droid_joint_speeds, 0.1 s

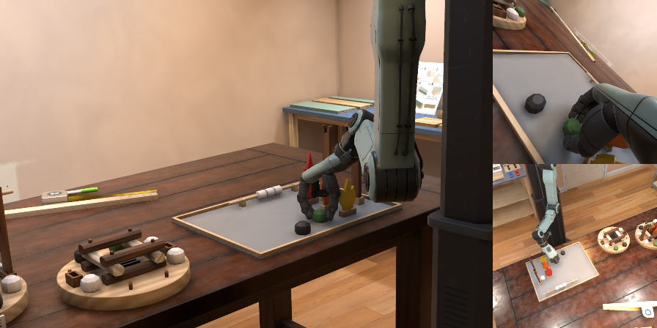R joints 46 0 101 31 -82 -58, 460 -228 940, -1 0 -100, 98 22 -1, 33, tips 19 29 149, 31 80 150, 8 82 150, -14 48 79. Torso joints 831. Base. Camera -618 1059 1504, 70 -67 -25, -70 -71 -5

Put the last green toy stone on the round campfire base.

[0.00, 0.00, 0.00, 0.00, 0.00, 0.00, 0.85, 0.011, 0.016, -0.003, 0.000, 0.000, 0.000, 0.000, -0.010, -0.006, 0.000, 0.000, 0.000, 0.000, 0.000, 0.000, 0.00]
